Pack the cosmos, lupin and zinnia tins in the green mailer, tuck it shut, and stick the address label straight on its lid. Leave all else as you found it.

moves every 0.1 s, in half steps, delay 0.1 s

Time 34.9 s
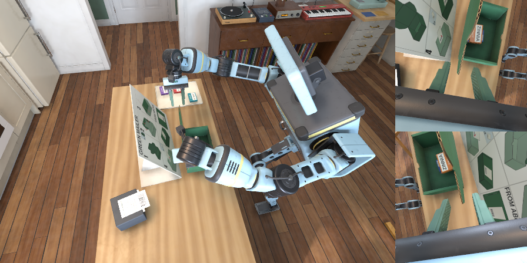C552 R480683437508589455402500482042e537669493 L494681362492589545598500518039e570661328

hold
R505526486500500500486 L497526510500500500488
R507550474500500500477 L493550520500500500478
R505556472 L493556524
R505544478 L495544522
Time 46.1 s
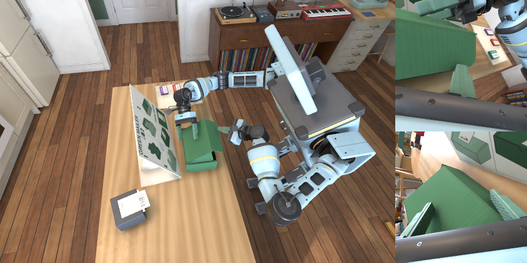C552 R492713407512559420432563537103e539698503 L529707417427546551537464586000e576682312

L442528489e500518502
R504500498500500498500 L444518489e500508500
R506506498502496504500 L466508492e500502500
R508512498503490512500 L490502497
R510520499505488514500 L504500500
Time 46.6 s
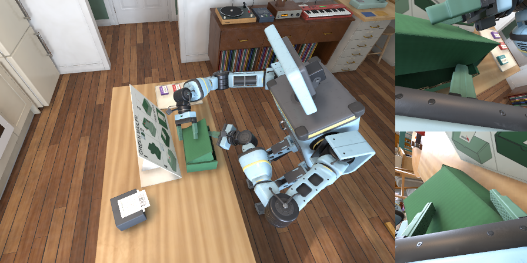C552 R492712407513559421431563536102e539698503 L518713415427546550537465586000e576687312

R510522499505490512500 L508498500
R508524498505490510500 L506496500
R506524500507492510500 L508494500
R506524500508494508500 L526488503
R504520500506496506500 L540484506e500494498
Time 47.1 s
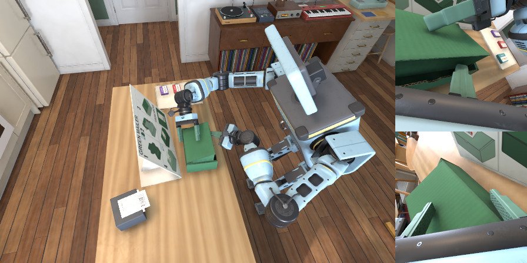C552 R493715406513563423424556533103e539699502 L521713416427546550537465586000e577687312

L530488506e498492500
R502506498 L512496503
hold
hold
R500508500504496508500 L505498478486506505510
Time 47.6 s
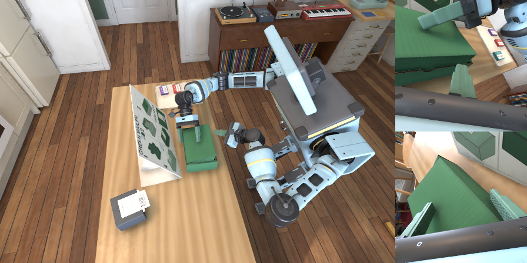C552 R494717406513564424422554533102e539699502 L526710416426545550537465586000e576686312

R500514500505492512500 L508496456472512509507
R500514500505490514500 L511494448467514510500e532448464
R500514500503488516500 L511496448465514510500
R498512500501488516500 L511496448465514510505
R496514498501488516500 L511496448466514508506
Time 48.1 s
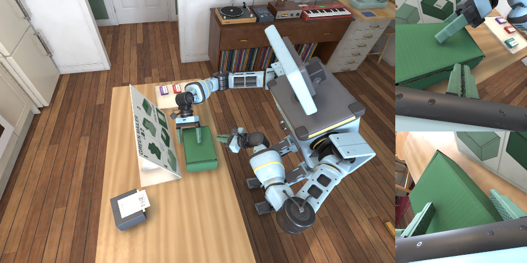C552 R494719406511567427415544527102e539699502 L528709405427552545548492587004e583677305

R496508496501490512500 L511494448466512508500
R498500498 L511494448465512510500e535462478
R498466500 L509494446465514510500e539464478
R498428502502500504488 L509494446465514510505e541468476
R500416508499496510500 L511494448467514510500
